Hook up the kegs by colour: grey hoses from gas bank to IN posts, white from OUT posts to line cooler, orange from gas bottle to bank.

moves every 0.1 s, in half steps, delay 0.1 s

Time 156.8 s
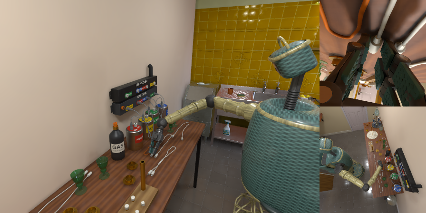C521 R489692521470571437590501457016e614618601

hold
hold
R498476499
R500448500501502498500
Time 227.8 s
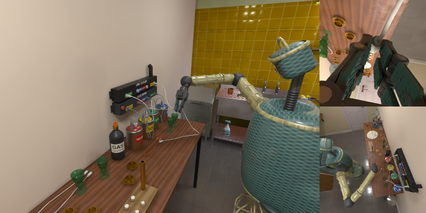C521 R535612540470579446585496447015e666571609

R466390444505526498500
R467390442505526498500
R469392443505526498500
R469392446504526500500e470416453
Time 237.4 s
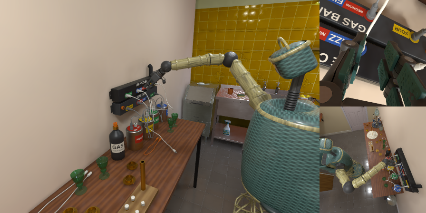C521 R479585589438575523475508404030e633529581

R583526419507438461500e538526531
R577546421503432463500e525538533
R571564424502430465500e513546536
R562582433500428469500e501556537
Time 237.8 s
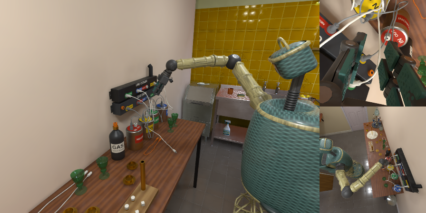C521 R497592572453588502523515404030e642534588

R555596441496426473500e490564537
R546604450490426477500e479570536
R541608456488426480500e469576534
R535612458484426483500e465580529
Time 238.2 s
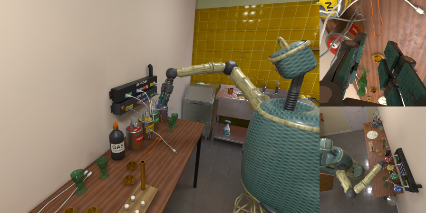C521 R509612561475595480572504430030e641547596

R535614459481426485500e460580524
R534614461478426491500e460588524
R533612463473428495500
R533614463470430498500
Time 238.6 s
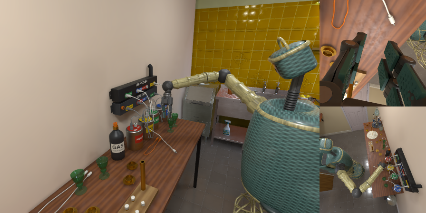C521 R516636552500592460597491479030e634564601

R533612463466432500500
R533610463465438502500e460594508
R531606466467446503500e461596505
R526604471470456505500
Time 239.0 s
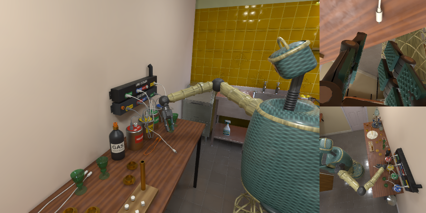C521 R524660545524580444595492529030e625583604

R518594478478470504500
R513576484487482503500
R505552494495492502500
R501524498
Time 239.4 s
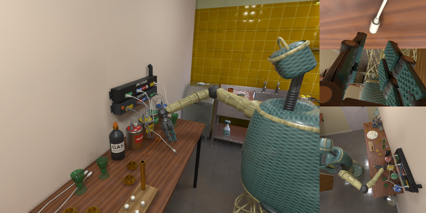C521 R527679541534572439587500549030e619598603

hold
R498498499
hold
R500502496
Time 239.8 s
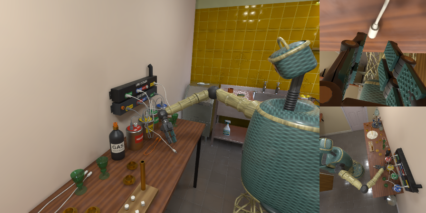C521 R527681541534572439587500549030e618600603

R507514481
R513526466500498500500
R516536461498496499500e492524498
R513538466
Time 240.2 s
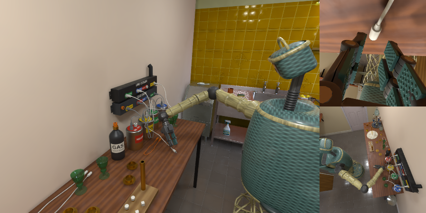C521 R529685536535572439587500550030e617601603

R508536480
R505530491
R502516496
hold
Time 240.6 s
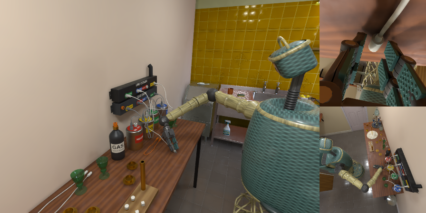C521 R531692532535571439586500550030e616605603

R500498500
R500500500500500500470
hold
hold
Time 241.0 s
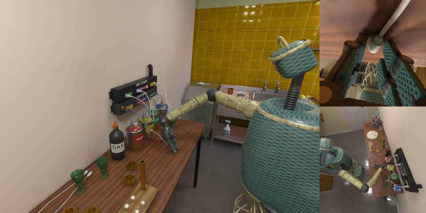C521 R531692532535571439586500550017e616605603

hold
hold
hold
R506476497
R513450493
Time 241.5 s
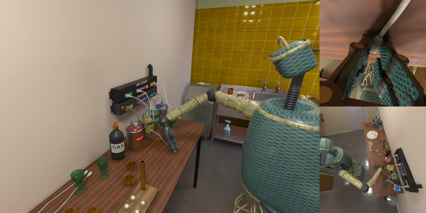C521 R531692532535571439586500550015e616605603

R518420491504504497500e528462510
R522400491507510495500
R525386495512520490500
R524380497515530485500
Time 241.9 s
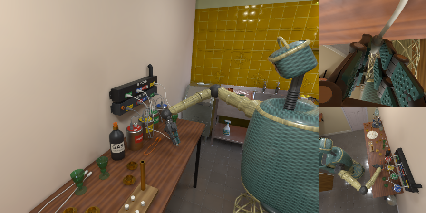C521 R535674531533573440589496545015e622597605

R523380499519540481500e555426506
R522380500524548476500e557424503
R522382500525556474500e562418498
R521382502525560474500e560418493
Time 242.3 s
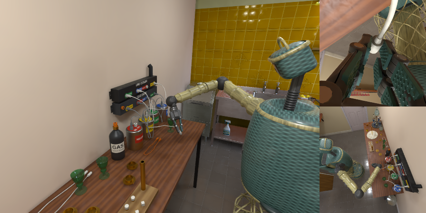C521 R540648531525578443597478512015e634580606

R521386502523562473500e559424490
R519388503522566475500e559424486
R519390512520568474500e563426483
R520388522519570476500e566432482
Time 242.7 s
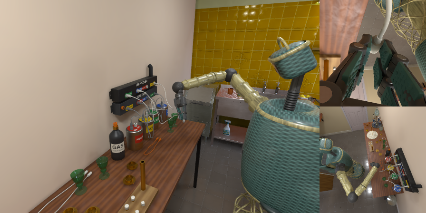C521 R545623532513584447585463461015e648563604

R519394537516570477500e567444483
R517404554514572478500
R514418573511574479500
R513430588510574480500
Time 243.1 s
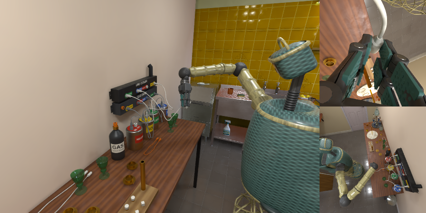C521 R549601542500589454545459421015e663550601

R509448599506572483500e558486492
R506460607504574484500e552494495
R505472613503574486500e545496496
R504476615501576485500e541494494
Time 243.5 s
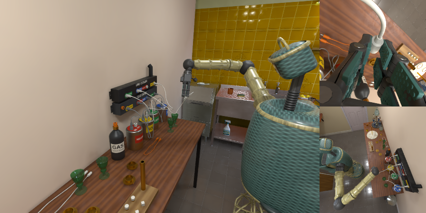C521 R551590564487591460492459409015e676546599

R503478612497576487500e535494493
R502478614497576489500e531494493
R504478615496576491500e526494493
R505478613493576492500e522494493
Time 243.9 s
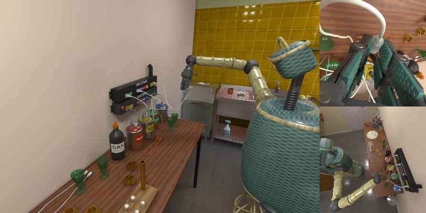C521 R551585589475591468441460430015e684545598

R504478615489576494500e517494493
R502480614488574496500e513492493
R499484614486574497500e507492495
R497490615484576501500e502492496
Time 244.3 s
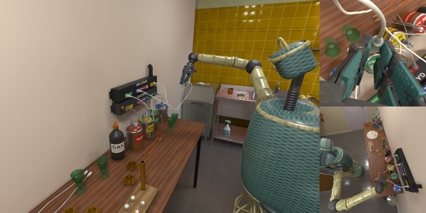C521 R552580614463590477412458477015e688544597

R493504614481574502500e496496498
R491518613478574502500e488500501
R484536609478572504500e484506505
R478550603476572508500e479510510
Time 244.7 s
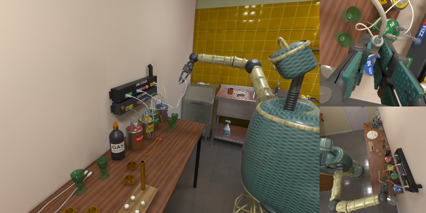C521 R550582638452587486415459533015e687543596

R473562596475572509500e476514512
R471572586472570510500
R469578578471568512500
R467584573469566516500
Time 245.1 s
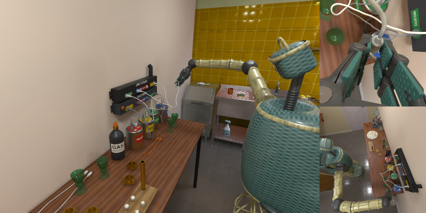C521 R545595659442581496448467579015e682546599

R466588570469562516500e466530518
R465594572469558516500e458538521
R462596573471552517500e451544522
R461596567474546516500e446548522
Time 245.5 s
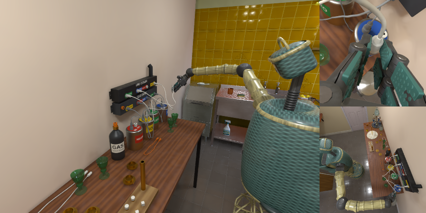C521 R537614675434575505491486599015e674552602

R457594557480534512500e440552521
R456586542489522508500e439552518
R460568524495512504500
R467546508498506504500
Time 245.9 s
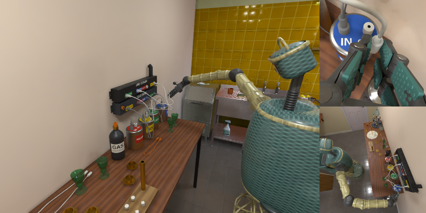C521 R529633686430571510514500599015e661563606

R481522497
hold
R498500495500500500500
hold
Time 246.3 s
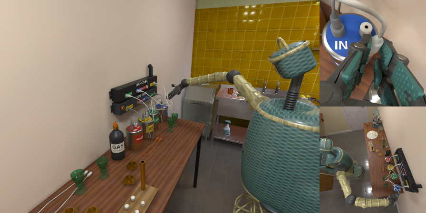C521 R525637687429570511516501599015e657566607

hold
hold
hold
hold
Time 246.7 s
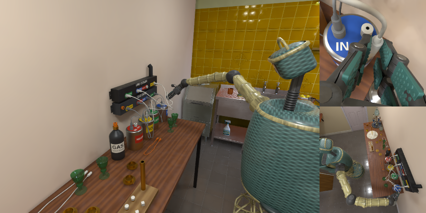C521 R525637687429570511515501599015e656566607

hold
hold
hold
hold
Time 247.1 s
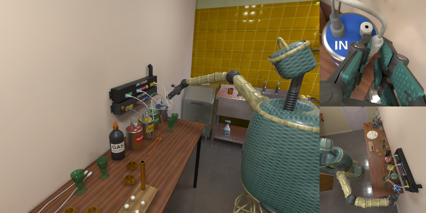C521 R525638687429570510516501599015e656567607

hold
hold
hold
hold
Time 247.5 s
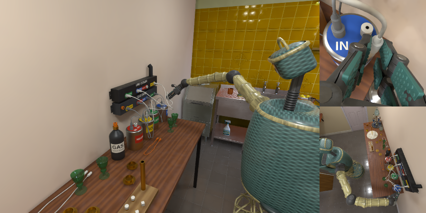C521 R525637687429570511515501599015e656567607

hold
hold
hold
R480500494
R459502492498500499500
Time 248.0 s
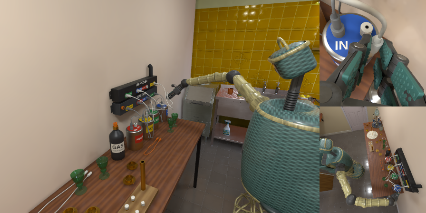C521 R525638687429570511515501599015e656567607

R444504491
R440506489
R451508490499500502500
R463510492
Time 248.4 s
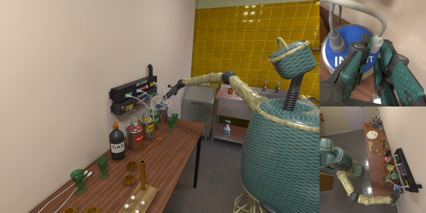C521 R515639686430571509515502599015e645568606

R479514496
R492516498
R499514497
R501510498
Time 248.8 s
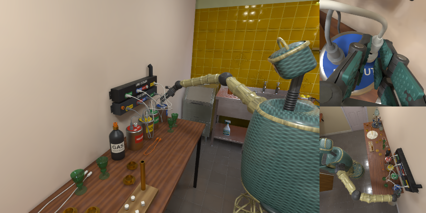C521 R509642685429570509515503599015e640571606

R501510498499500497500
R501512498
R501516498
R501522498499500497500
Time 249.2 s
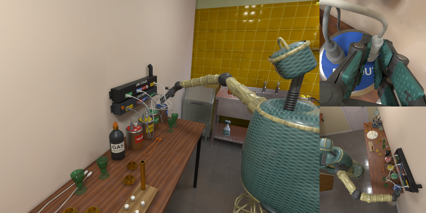C521 R509644685430571509515503599015e640572606

hold
R500518500
hold
hold
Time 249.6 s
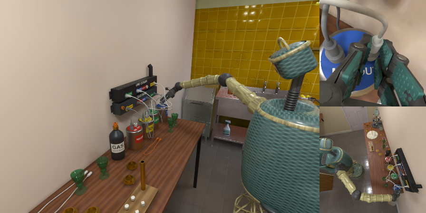C521 R510645685429570509515503599015e640573606

R500520500498500495500
R500528500499500493500
R502534501497500492500
R501540503e484516501
R501548503497498489500e482518500
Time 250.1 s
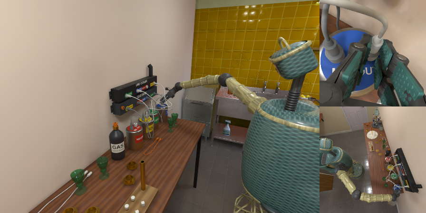C521 R510646685429570510516502599015e639573606

R501552503e478516500
R501552503497500487500e479512498
hold
hold
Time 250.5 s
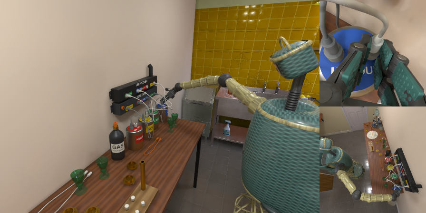C521 R510647685430570510516502599015e639575606

hold
R499530502497500492500
R500516500498500495500
R498502499498500499500
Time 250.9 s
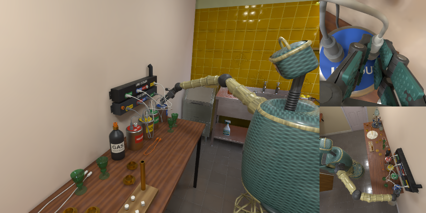C521 R510647685430570510516502599015e639574606

R499492497500500500500
R497488496501500503500
hold
hold
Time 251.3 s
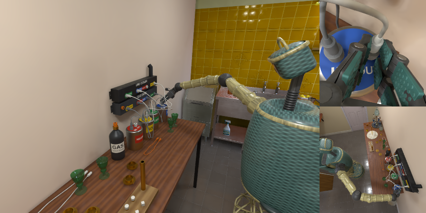C521 R510647685430570510516502599015e640573606

R497488496501500503515
hold
hold
hold
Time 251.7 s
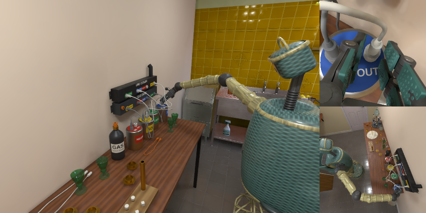C521 R509646685429570510516502599030e640573606

hold
hold
hold
hold
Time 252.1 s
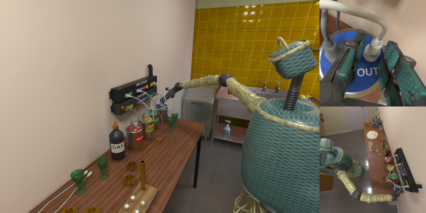C521 R509646685429570510516502599030e641573606

hold
hold
R517484498
R537466494
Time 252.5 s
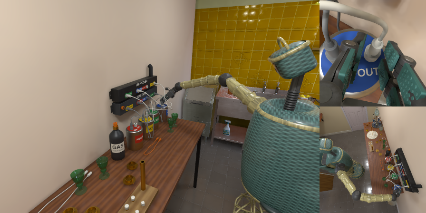C521 R509646684429570510516502599030e641573606

R558442487
R572430483
R583426480e596452493
R587430475e607464494
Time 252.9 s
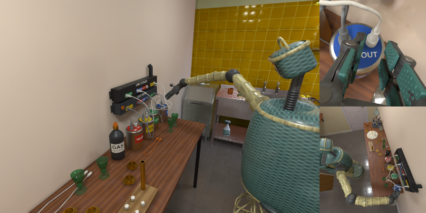C521 R523633683429569510516502599030e654564606

R593436465502496496500e625488497
R593444451507492495500e639520502
R589452438517484493500e643546502
R582460428525476491500e636576503
